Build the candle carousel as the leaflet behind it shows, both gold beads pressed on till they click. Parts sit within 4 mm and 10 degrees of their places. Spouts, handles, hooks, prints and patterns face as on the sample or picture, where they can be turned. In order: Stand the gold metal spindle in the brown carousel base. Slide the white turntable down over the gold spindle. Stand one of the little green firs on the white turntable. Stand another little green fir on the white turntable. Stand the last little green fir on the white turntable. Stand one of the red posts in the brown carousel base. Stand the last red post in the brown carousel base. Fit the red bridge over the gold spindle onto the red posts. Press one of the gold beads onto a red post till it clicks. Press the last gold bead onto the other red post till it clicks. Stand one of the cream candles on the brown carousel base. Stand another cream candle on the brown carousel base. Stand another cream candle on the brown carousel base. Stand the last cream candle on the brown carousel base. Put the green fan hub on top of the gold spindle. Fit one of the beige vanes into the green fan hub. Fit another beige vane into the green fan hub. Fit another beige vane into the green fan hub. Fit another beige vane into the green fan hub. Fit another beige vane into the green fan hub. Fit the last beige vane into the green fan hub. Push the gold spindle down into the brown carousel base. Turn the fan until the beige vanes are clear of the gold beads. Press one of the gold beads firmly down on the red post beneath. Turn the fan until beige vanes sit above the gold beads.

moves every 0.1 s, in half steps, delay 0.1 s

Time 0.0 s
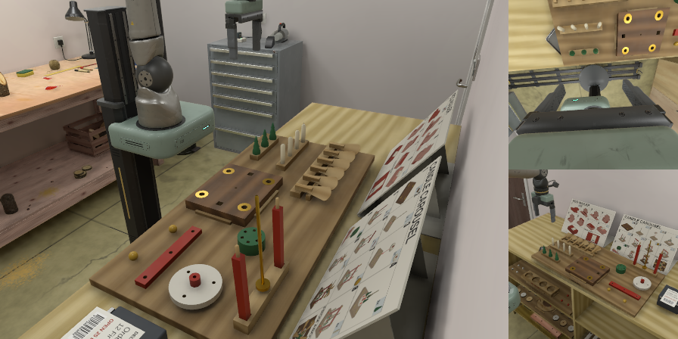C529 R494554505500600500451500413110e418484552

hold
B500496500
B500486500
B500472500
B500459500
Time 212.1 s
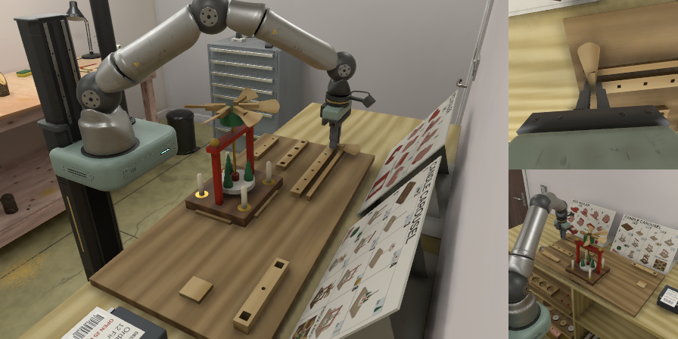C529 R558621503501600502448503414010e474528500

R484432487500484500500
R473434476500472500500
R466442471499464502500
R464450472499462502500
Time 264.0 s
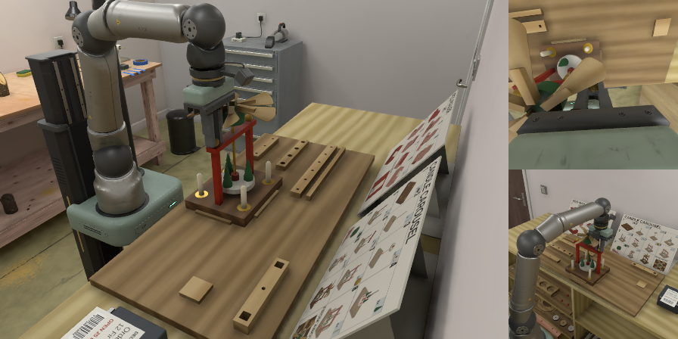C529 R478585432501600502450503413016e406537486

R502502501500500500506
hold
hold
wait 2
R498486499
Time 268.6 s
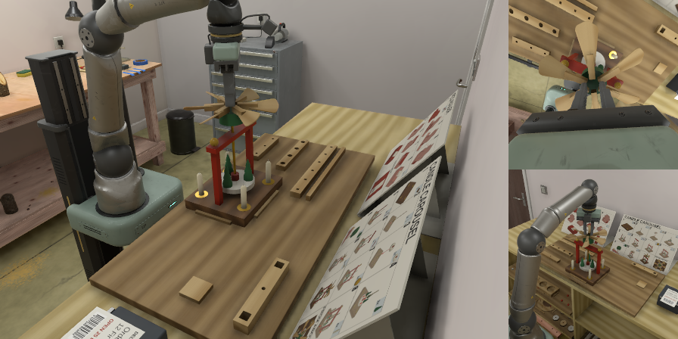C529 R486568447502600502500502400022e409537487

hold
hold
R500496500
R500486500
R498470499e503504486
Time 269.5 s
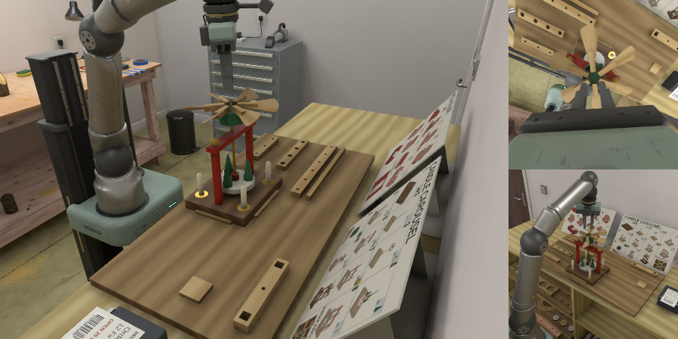C529 R485557448506600503501503400022e410537485

R488450508501500487537
R491462505499500491500
R495474502500500494500
hold
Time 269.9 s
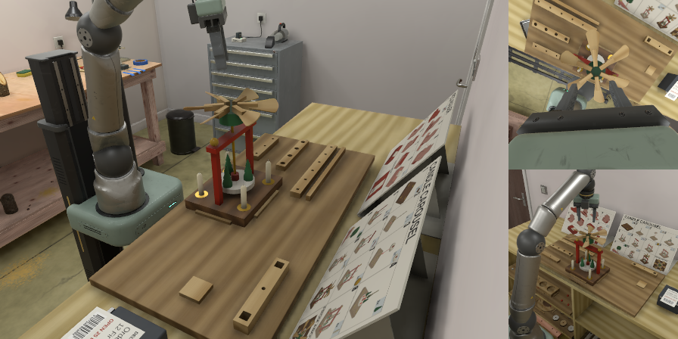C529 R483547449514599502501502400059e408537487

R500498500
R500500500500500500500
hold
hold
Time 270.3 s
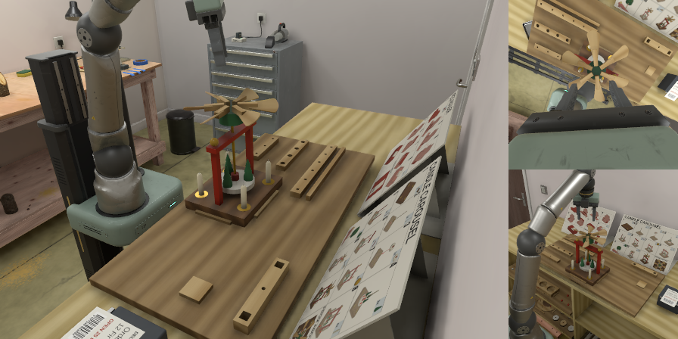C529 R483546449515599503501502400059e408537487

hold
hold
hold
hold
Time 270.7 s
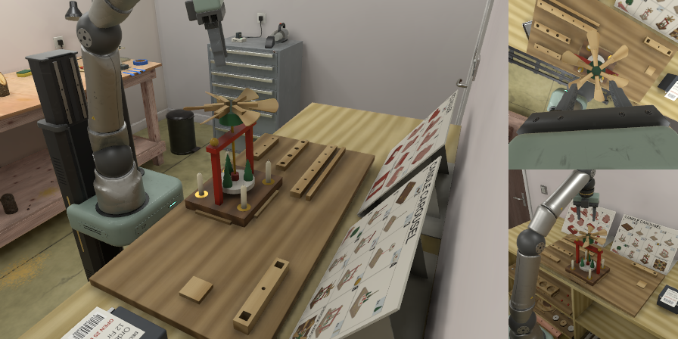C529 R483546449515599502501502400059e408537487

hold
hold
hold
hold
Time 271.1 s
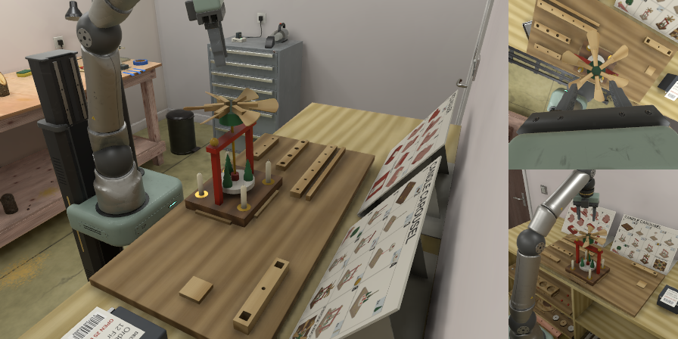C529 R483546449515599502501502400059e408537487

done
